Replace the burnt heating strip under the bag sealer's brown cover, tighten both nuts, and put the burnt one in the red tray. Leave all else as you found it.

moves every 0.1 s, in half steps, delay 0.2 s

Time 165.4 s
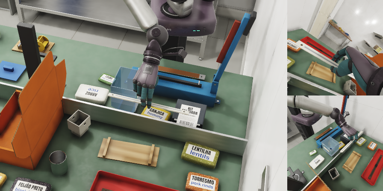C545 R511755499495595470474469409015t515532624i523562626m507562625r490542556l478541551e473680609

B497501500
B488503500
B475507500
B462510500
B451514500
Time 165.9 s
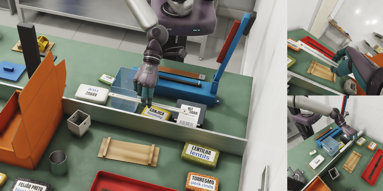C545 R512755503495595470474470408015t515532624i523562626m507563625r490542556l478541551e474680613

B443516500
B438517500
B436517499
B436517499
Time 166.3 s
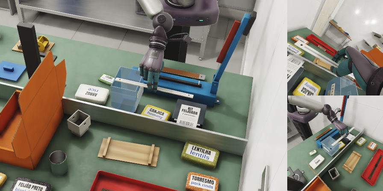C545 R518755526495595470474469409015t515532624i523562626m507562625r490542556l478541551e480680636

B440517500
B447515500
B456513500
B467509500
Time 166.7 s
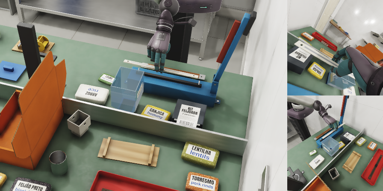C545 R525754551495595469474469409015t515532624i523562626m507562625r490542556l478541551e486680660

B480505500
hold
Rt500513497r500501500
hold
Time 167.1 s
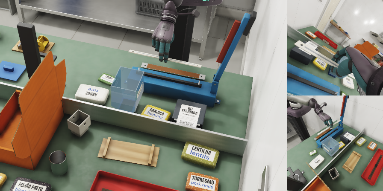C545 R527754561494595469474469409015t515532624i523562626m507562625r490542556l478541551e489680670

hold
hold
R508516513503500499500 B500500500
R515540520507502497500
